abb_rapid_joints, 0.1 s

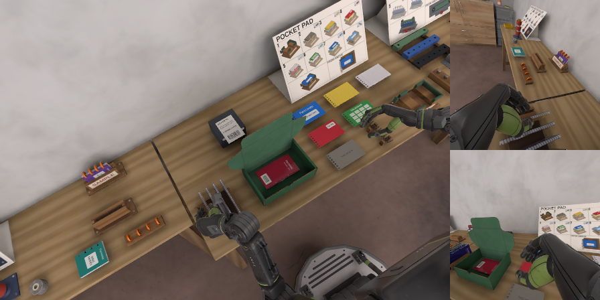R joints 2 78 -8 124 87 -23 39, 446 -223 202, 18 74 -65, 97 0 26, 25, tips 15 27 125, 21 67 125, 4 67 125, -12 68 122, -28 69 109. L joints 21 15 5 120 -12 -101 96, 515 364 145, 69 -16 -70, -3 -98 20, 15, tips 15 -31 124, 21 -61 125, 4 -61 125, -13 -62 122, -27 -64 109. Torso joints 419. Base. Camera 187 324 1070, 46 -12 -88, -49 -86 -15
T_ROB_R: MoveAbsJ [1.7,77.6,-8.2,124.0,86.8,-23.1,38.7], vmax, fine, tool0;
T_ROB_R: g_MoveTo 25.1;
T_ROB_R: Set_thumb [14.5,26.6,124.6];
T_ROB_R: Set_index [20.9,66.8,125.4];
T_ROB_R: Set_middle [4.1,66.6,125.1];
T_ROB_R: Set_ring [-12.4,67.5,121.8];
T_ROB_R: Set_little [-27.6,69.5,109.5];
T_ROB_L: MoveAbsJ [20.7,15.0,5.1,120.0,-11.7,-101.4,95.5], vmax, fine, tool0;
T_ROB_L: g_MoveTo 15.3;
T_ROB_L: Set_thumb [15.1,-31.2,124.4];
T_ROB_L: Set_index [21.3,-61.3,125.3];
T_ROB_L: Set_middle [4.5,-61.5,125.2];
T_ROB_L: Set_ring [-12.7,-62.0,121.6];
T_ROB_L: Set_little [-27.3,-64.0,108.9];
Set_torso [419.5];
Set_base [0.0,0.0,0.0];

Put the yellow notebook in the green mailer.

T_ROB_R: Set_thumb [14.6,26.4,124.6];
T_ROB_R: Set_index [20.9,66.9,125.0];
T_ROB_R: Set_middle [4.1,66.5,125.7];
T_ROB_R: Set_ring [-12.5,67.7,121.8];
T_ROB_R: Set_little [-27.6,69.3,109.5];
T_ROB_L: MoveAbsJ [20.9,15.0,4.8,119.1,-12.0,-101.7,95.3], vmax, fine, tool0;
T_ROB_L: g_MoveTo 14.8;
T_ROB_L: Set_thumb [15.1,-31.5,124.4];
T_ROB_L: Set_index [21.3,-60.5,125.2];
T_ROB_L: Set_little [-27.4,-63.9,108.9];
